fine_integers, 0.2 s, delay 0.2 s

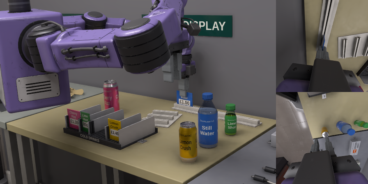R 389 -257 242, 0 0 -100, 92 39 0, 24. L 655 133 67, 1 0 -100, -94 -34 -1, 2. Base. Camera -150 -1230 494, 39 88 -25, 91 -42 -6
38943,-25727,24240,-17349,-26185,42,2379,65506,13313,6721,-25656,18032,-35,181,0,0,0

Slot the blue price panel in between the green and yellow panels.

38954,-25722,24240,-17348,-26178,51,2379,65128,13171,8948,-25654,18034,-35,0,2,0,2
